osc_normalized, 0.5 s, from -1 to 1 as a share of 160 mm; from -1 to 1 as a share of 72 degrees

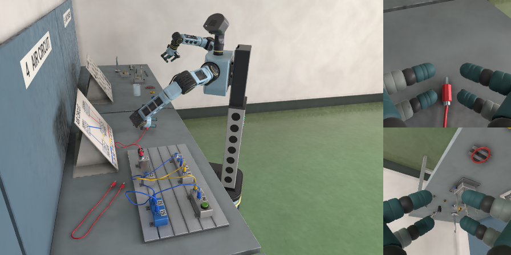R 488 -327 1043, 43 -26 -87, 52 86 0, 29, tips 19 -23 109, 19 23 109, -19 23 109, -19 -23 109. L 385 396 856, 12 -86 -50, -99 -14 0, 24, tips 19 21 108, 19 -20 108, -19 -20 107, -19 20 108. Base. Camera -173 1794 1586, 18 -87 -45, -97 -22 4

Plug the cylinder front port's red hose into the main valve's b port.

[-0.002, -0.002, 0.001, 0.000, 0.000, 0.000, 0.48, 0.000, 0.000, 0.000, 0.000, 0.000, 0.000, 0.000, 0.000, 0.000, 0.000, 0.000, 0.000, 0.002, -0.015, -0.093, 0.003, 0.000, -0.004, 0.58, 0.000, -0.002, 0.010, 0.000, -0.011, 0.013, 0.000, -0.011, 0.013, 0.000, 0.012, 0.013, 0.000, 0.000, 0.000]
